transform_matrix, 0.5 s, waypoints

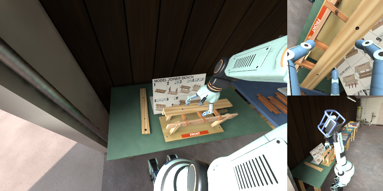R 280 -158 247, 1 -1 -100, 100 8 1, 95, tips 0 -55 147, 48 28 147, -49 28 147. Base. Head -10 52. Camera 47 197 709, 61 -11 -79, -17 -99 0
matrix: -0.080 0.997 0.014 0.280 0.997 0.080 -0.006 -0.158 -0.007 0.013 -1.000 0.247; gripper: 0.095; thumb: 0.000 -0.055 0.147; index: 0.048 0.028 0.147; middle: -0.049 0.028 0.147
base: 0.000 0.000 0.000
head: -0.173 0.906

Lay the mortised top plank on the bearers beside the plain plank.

matrix: -0.609 0.793 0.005 0.345 0.793 0.609 -0.002 0.023 -0.005 0.003 -1.000 0.257; gripper: 0.096; thumb: 0.000 -0.056 0.147; index: 0.048 0.028 0.146; middle: -0.048 0.028 0.147
